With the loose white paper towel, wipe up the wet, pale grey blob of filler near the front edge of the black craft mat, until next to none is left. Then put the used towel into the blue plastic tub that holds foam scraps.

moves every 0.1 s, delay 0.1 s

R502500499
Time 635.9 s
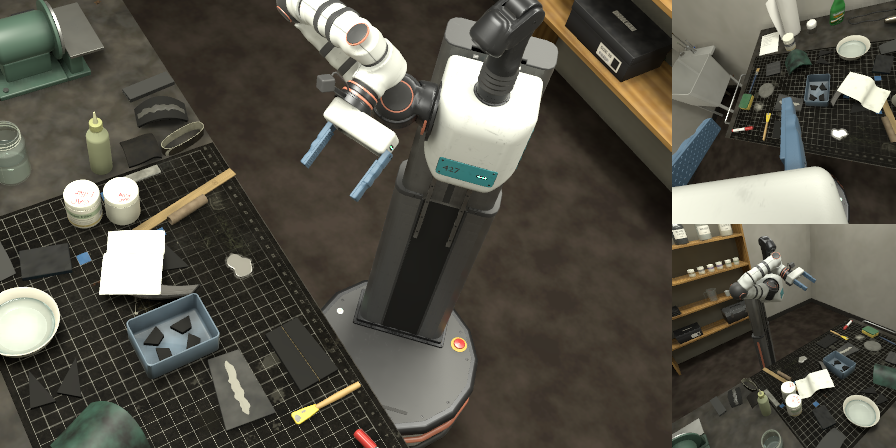C554 R523792488446550432423505564096e517779579

R501499497
R498497493499501498500
R491495486498502495500
R483495478497504491500
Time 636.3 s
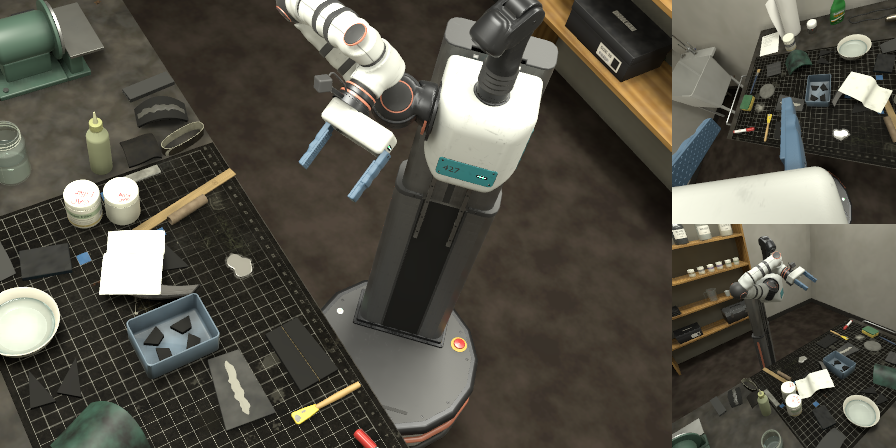C554 R521791487447550432424508565096e517778578

R472498470496507488500
R460503465496511486500
R448514464497514484500
R437530467498518484500
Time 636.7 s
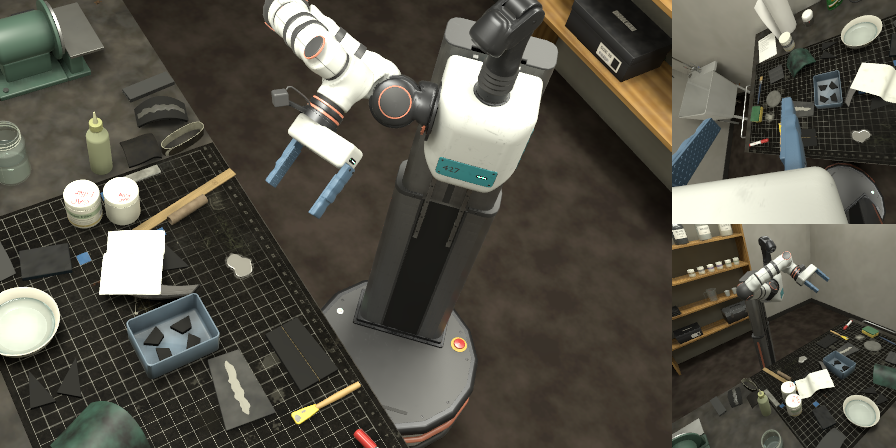C554 R505792474448557436437526573096e511778569

R426550474500523484500e482527469
R419569487504527485500e487530475
R419585506508529488500e490534480
R426595527511529491500
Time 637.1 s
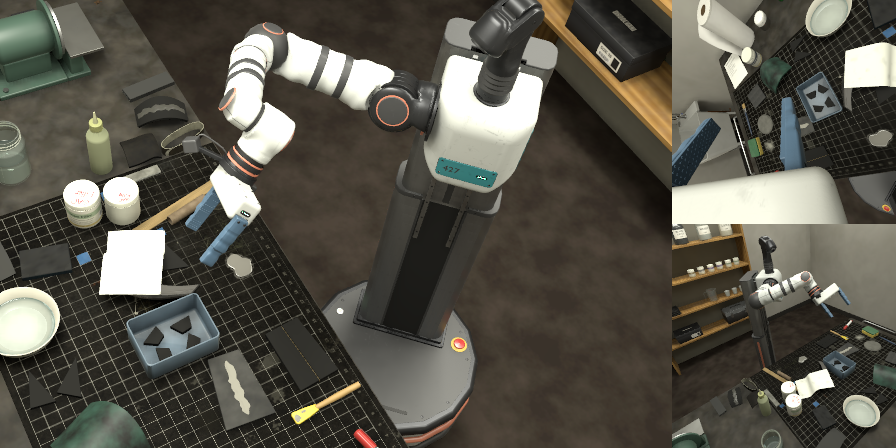C554 R471818467444572458475534591096e503789556

R435598546513528494500
R447593561515526496500
R461581568515523498500
R473564567514519500500
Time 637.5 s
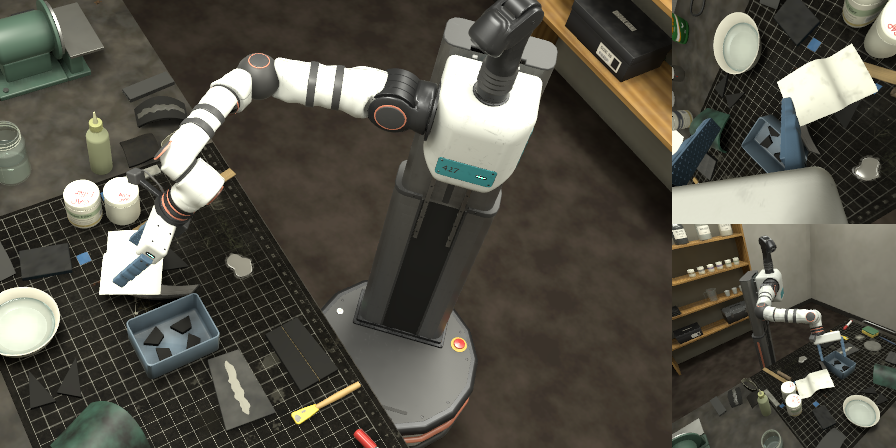C554 R445860490443582497518515597096e501804552

R484545556512513500500
R492527538508508500500
R498511518504504501500
R501502505
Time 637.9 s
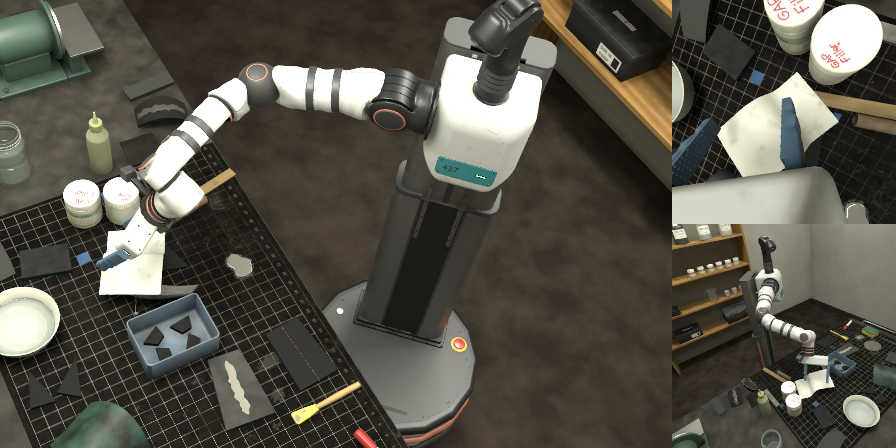C554 R438878511445581520535501594096e502812553

hold
hold
hold
hold
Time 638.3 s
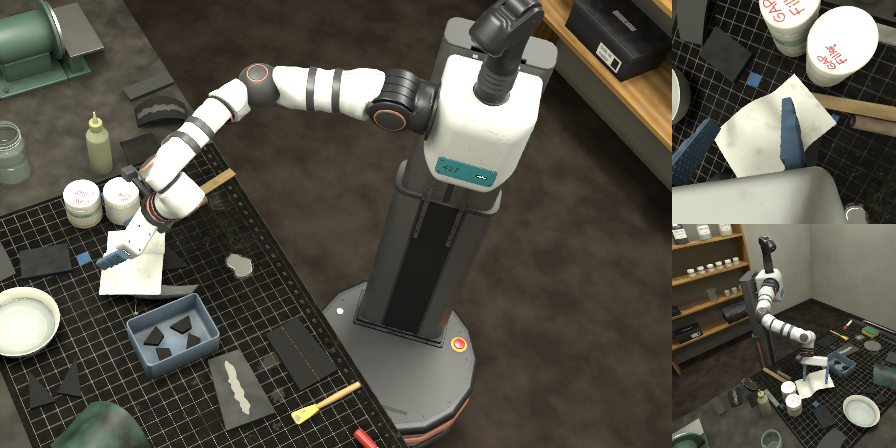C554 R438878511445581520535500594096e502812553

hold
R502498501
hold
hold
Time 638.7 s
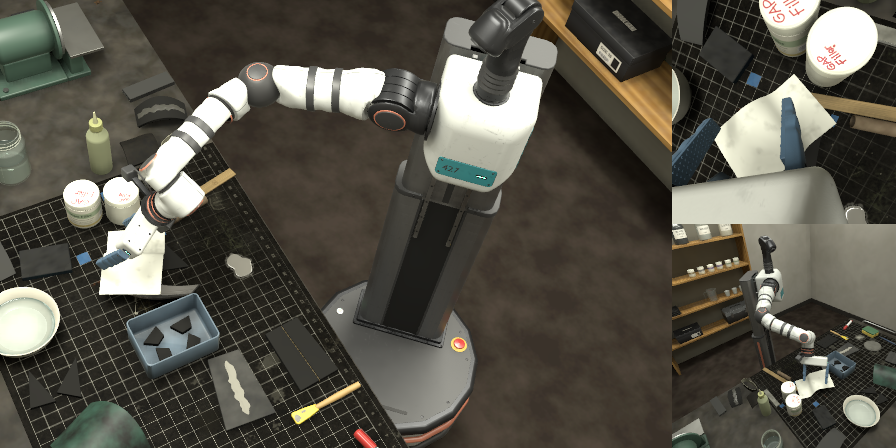C554 R438878511445581520535500594096e501811553

R502500500500500500460
R502503500500498500460
R501506500500496500460
R501508500500496500460
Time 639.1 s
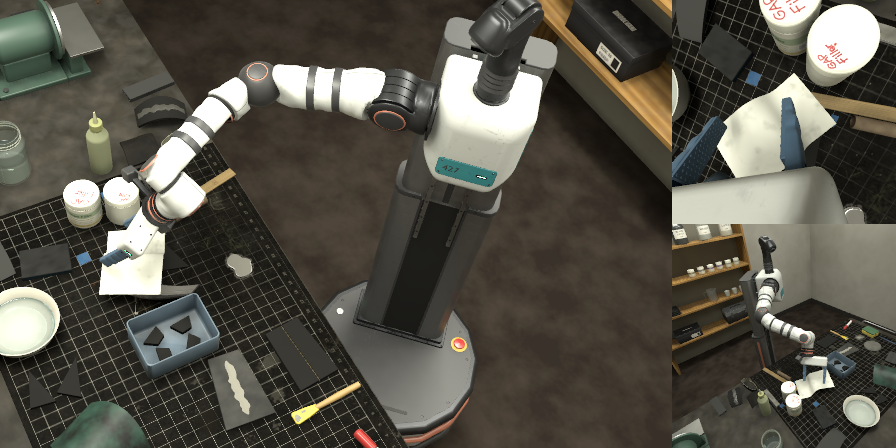C554 R439879511444581519533500594073e501811553

R502509500500495500482
R501512500500493500500
R501515500500491500500
R501518499500489499500
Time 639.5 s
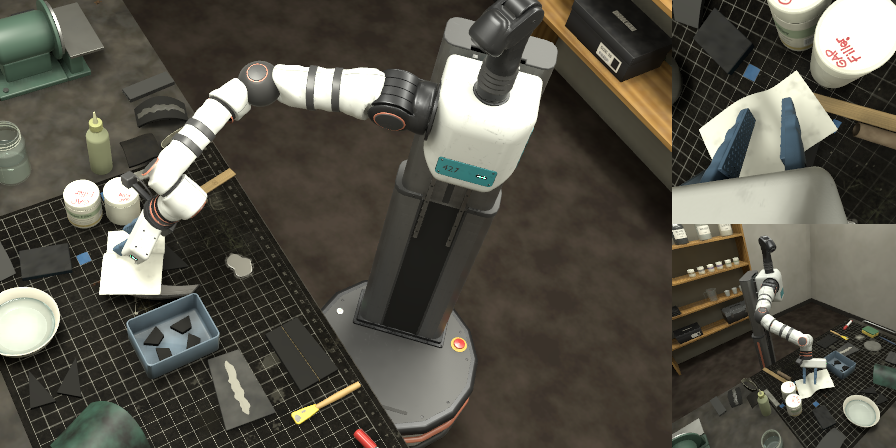C554 R438884511443581514524500597042e502811554

R501519499500487499500
R501518499499488499500
R502515499499490499500
R502513500500492500500
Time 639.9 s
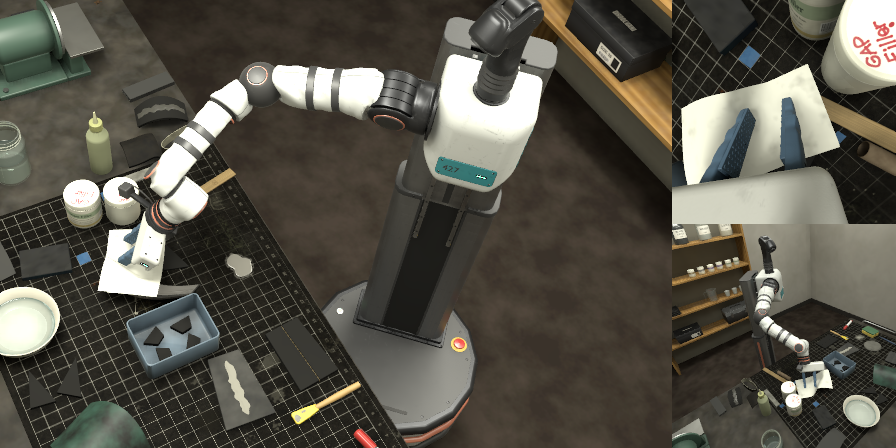C554 R438893510443582503506500600042e502813555

R501511500500494500500
R501506499
R502503500
R502503500500500500492
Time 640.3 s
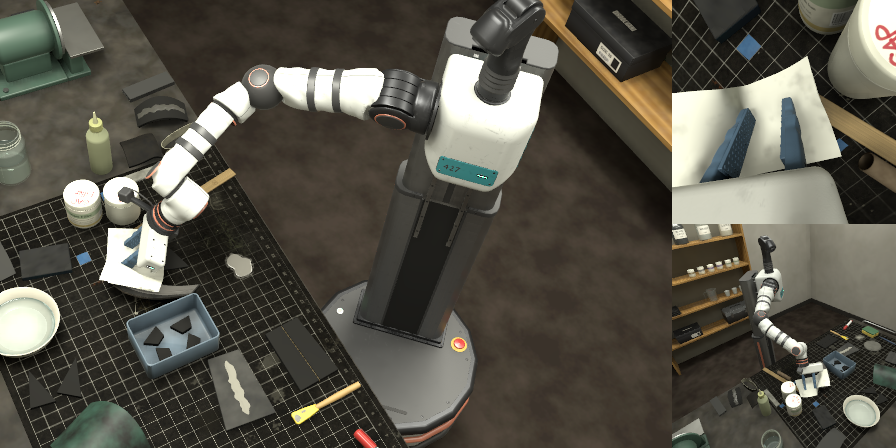C554 R438896510442582499499500600042e503816556

hold
hold
hold
R501503500501500499489
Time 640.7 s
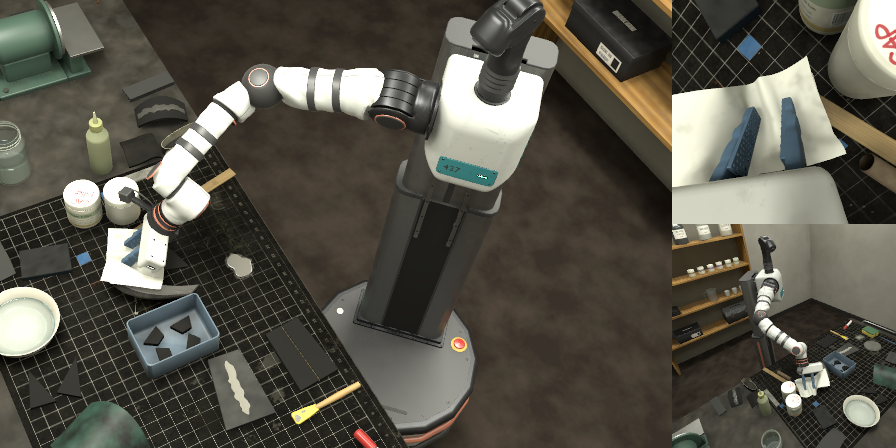C554 R438896510442581499499500600034e503816557

hold
hold
hold
R502503501500501499489
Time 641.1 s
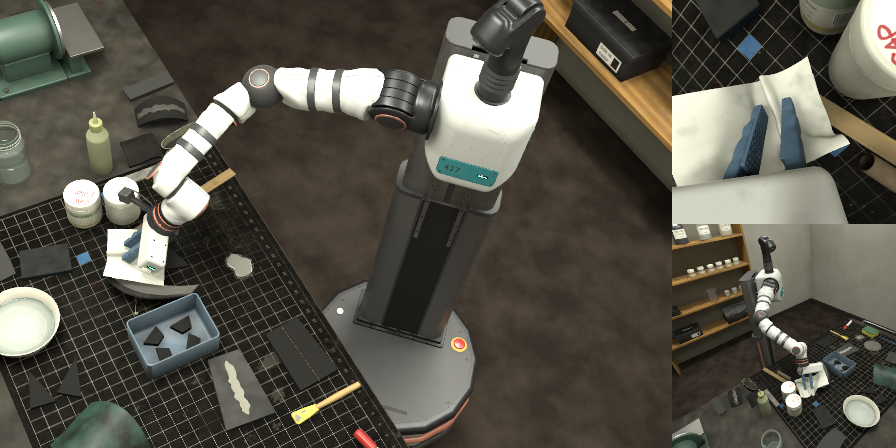C554 R438896510442581499498500600024e503816556

hold
hold
hold
R501503500500500499487
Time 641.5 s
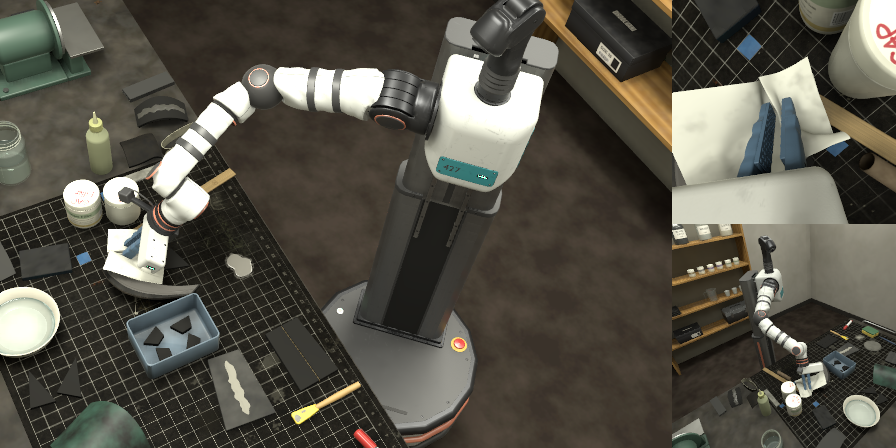C554 R438896510442582499499500600013e503816556

hold
hold
hold
hold
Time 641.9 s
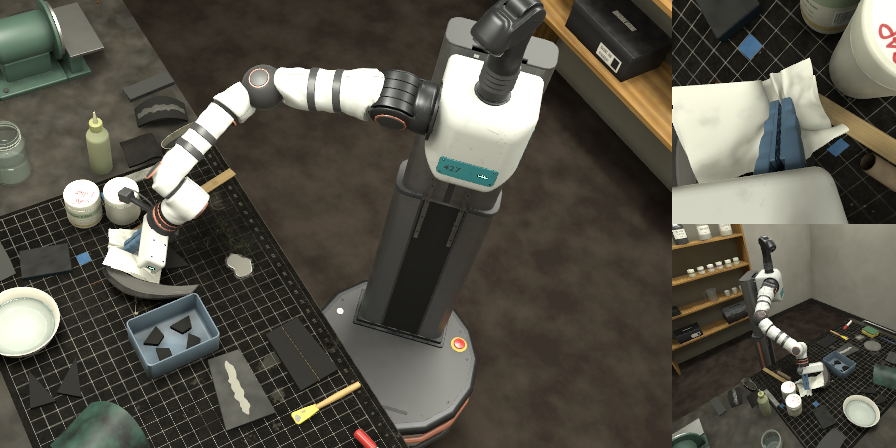C554 R438896510442582499499501600002e503816556

hold
hold
hold
R503496502501505500500
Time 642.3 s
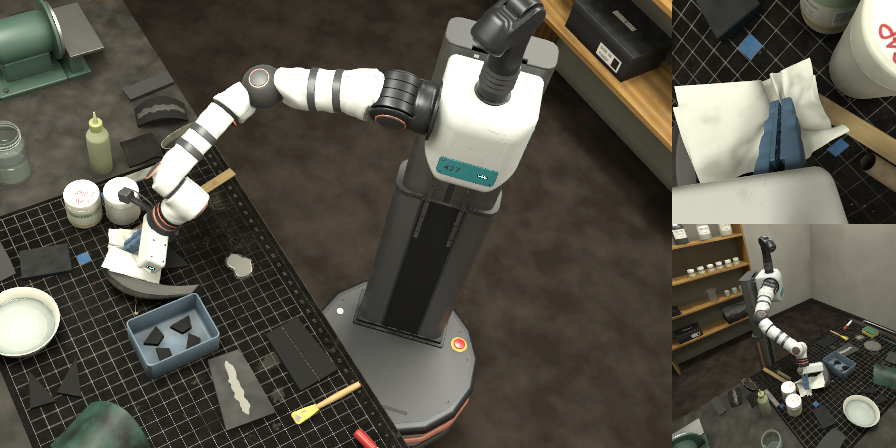C554 R438896510442582499499501600002e503816556

R505489502501509500500
R506480501501513501500
R509474502501516502500
R510471502501516502500
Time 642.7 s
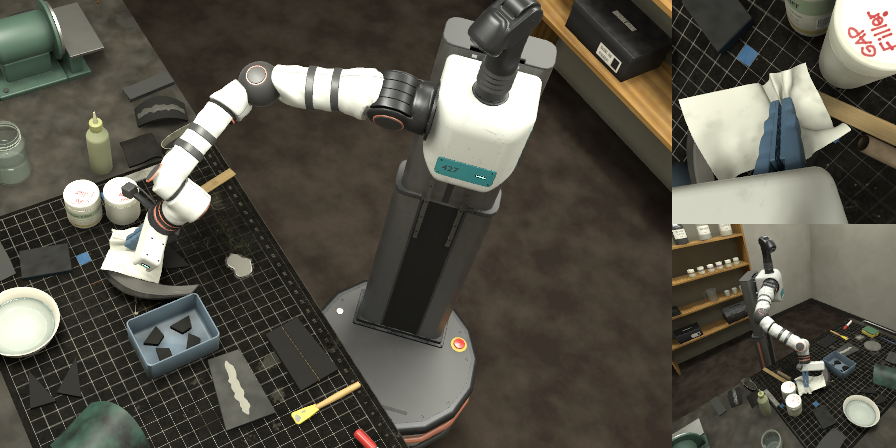C554 R440890510442581508514500599002e502813555

R510472503501516502500
R513474503501517502500
R518476501501516502500
R529480500501514502500
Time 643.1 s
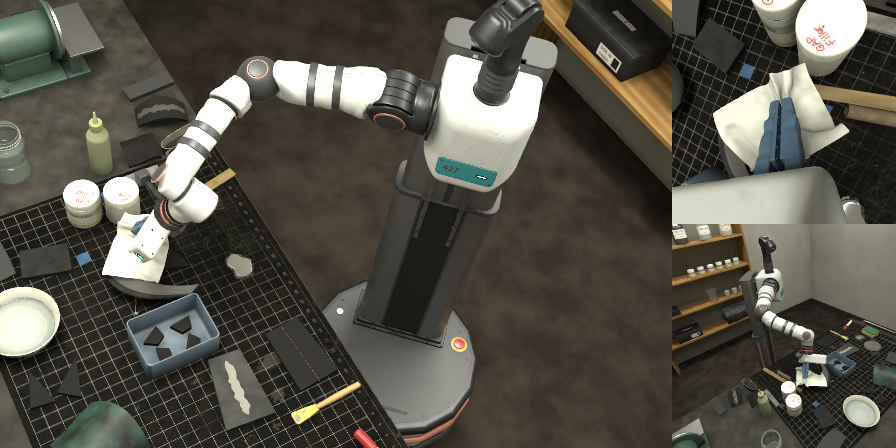C554 R445878511444579523538500592002e501807553

R540484499501511503500
R546491498502507503500
R549497498502503502500
R550501500502501501500
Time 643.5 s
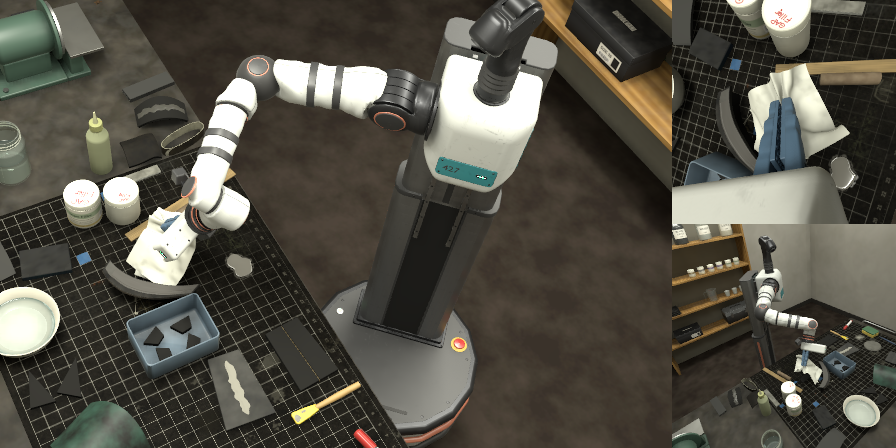C554 R462873509444576532550501586002e501806553

R550503503
R549503505501498501500
R548504507501494501500
R544504507501490500500
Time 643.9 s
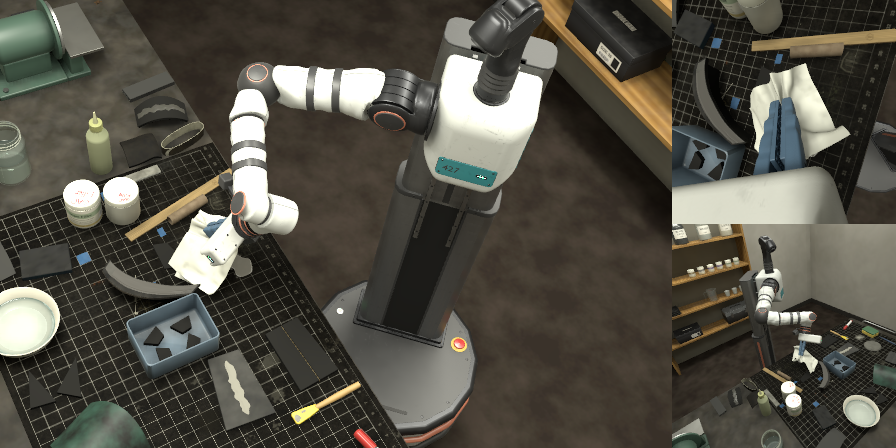C554 R483873510441575531548501588002e502812554

R538503506501487499500
R529503504501489499500
R521503503500492500500
R512502501500495500500
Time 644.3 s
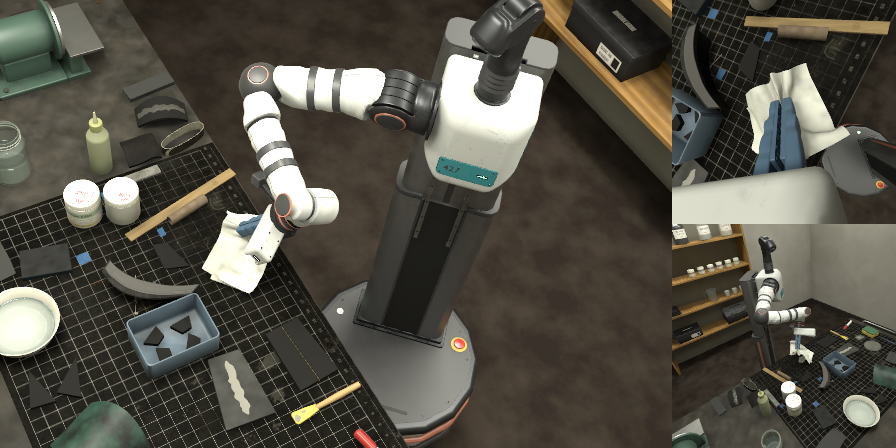C554 R498875512437574522533500595002e502813555

hold
hold
hold
hold
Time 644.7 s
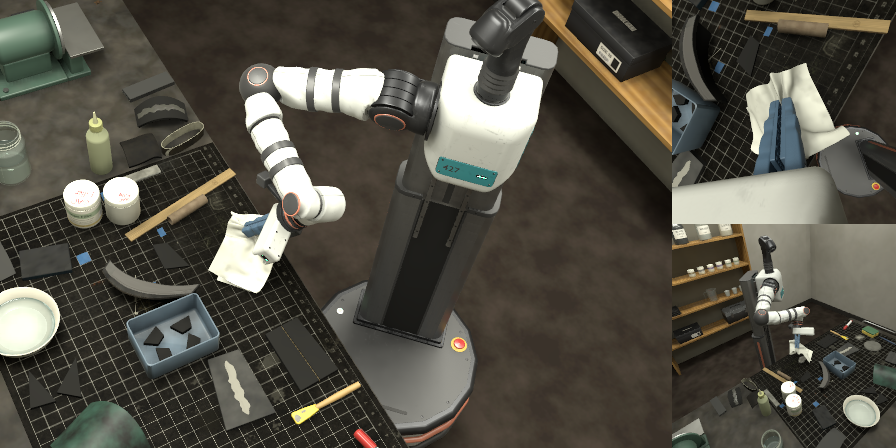C554 R499875512436574520530500595002e502814555

hold
R502501498
hold
hold
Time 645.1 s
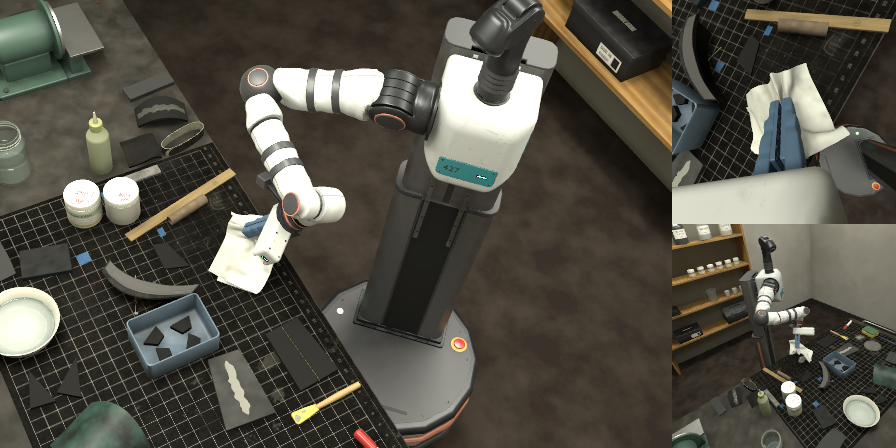C554 R500875512436574520530500595002e503815556

hold
hold
hold
hold
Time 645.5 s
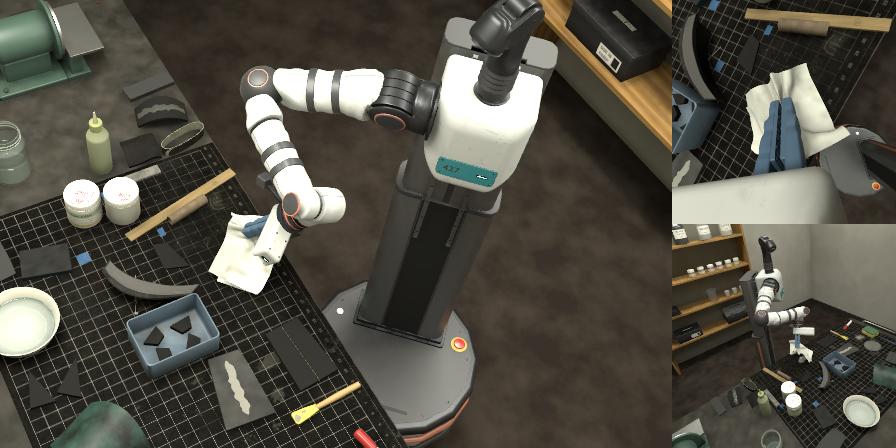C554 R500875512436574520530500595002e503816556

hold
hold
hold
hold
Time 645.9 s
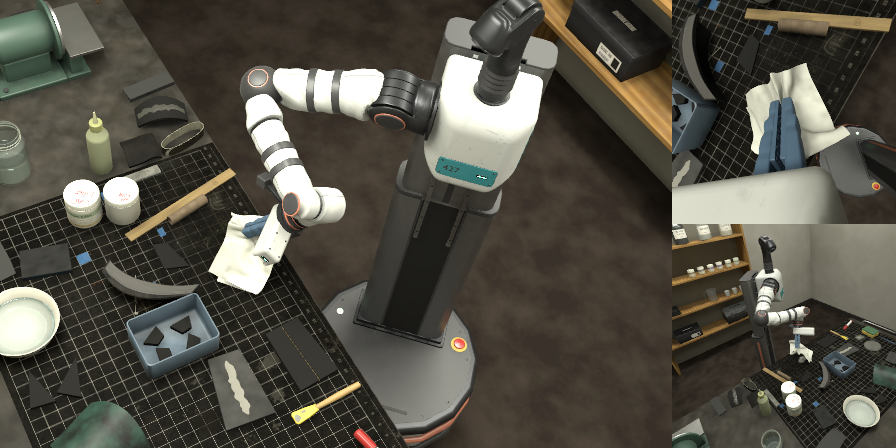C554 R499875512436574520530500595002e503816556

hold
hold
hold
hold
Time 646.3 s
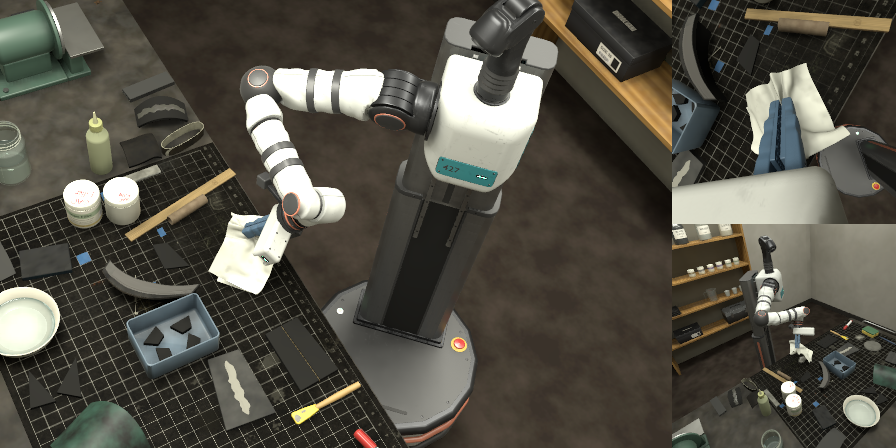C554 R499875512436574520530500595002e503816556

hold
hold
hold
hold
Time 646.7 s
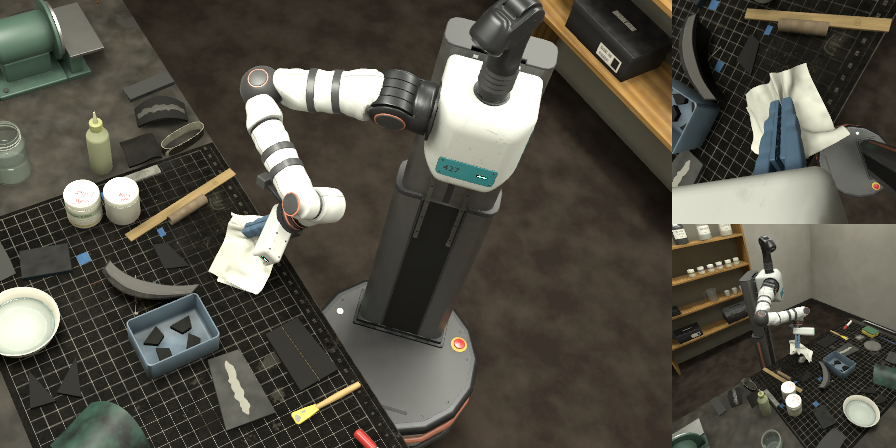C554 R499875512436574520530500595002e503816556

hold
hold
hold
hold
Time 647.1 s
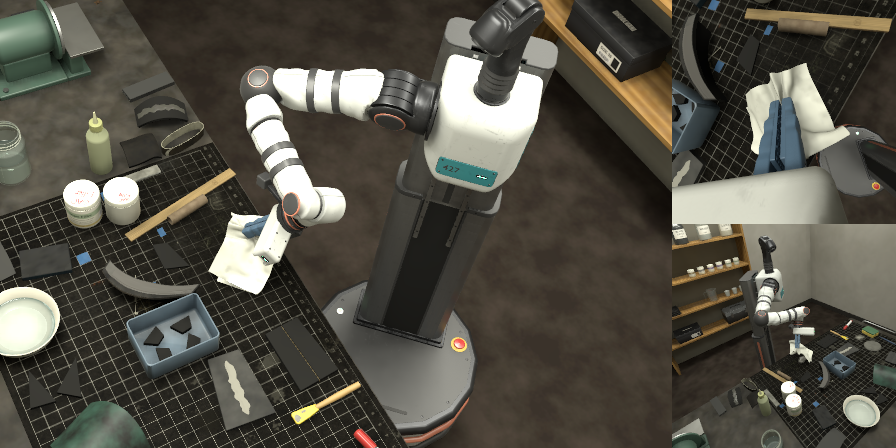C554 R499875512436574520530500595002e503816556

hold
hold
hold
hold
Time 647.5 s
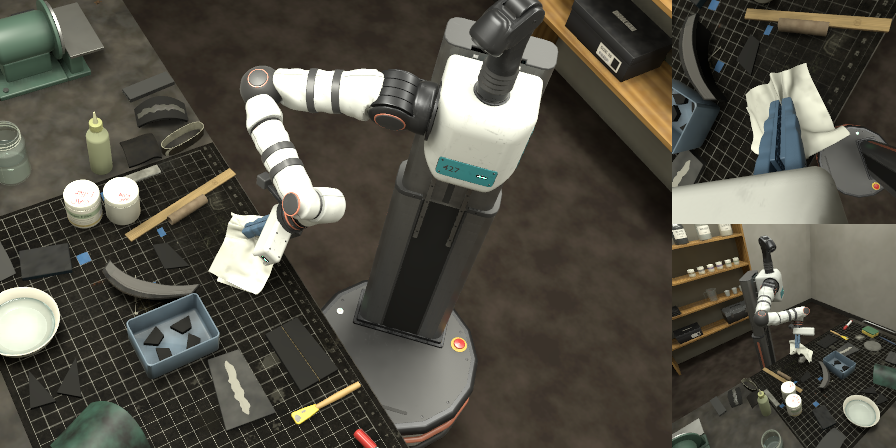C554 R499875512436574520530500595002e503816556

hold
hold
R501501500
R501507502500497500500
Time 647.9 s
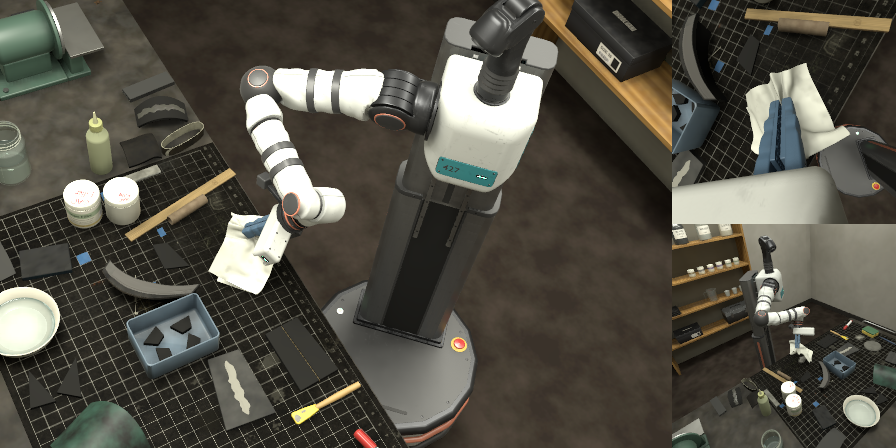C554 R499875512436574520530500595002e503816556

R501513503500494500500
R502516504500493500500
R502516504500494500500
R502514504
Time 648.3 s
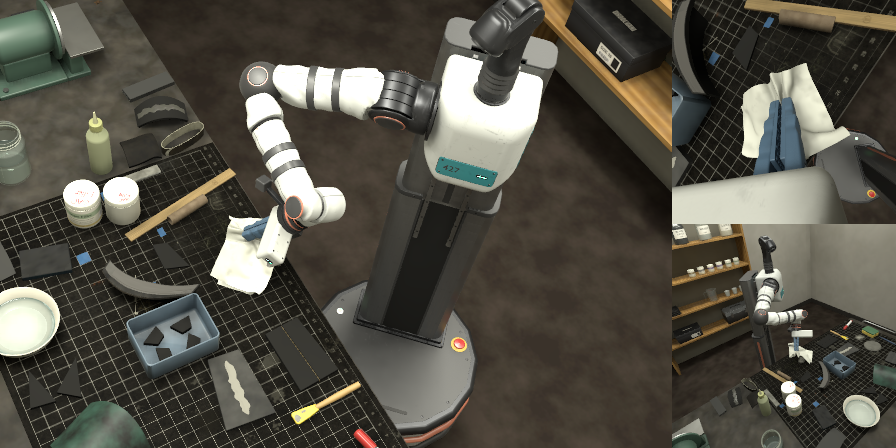C554 R499881514434574515522500598002e502814556

R503511504500499499500
R503509504
R502508503
R502507503
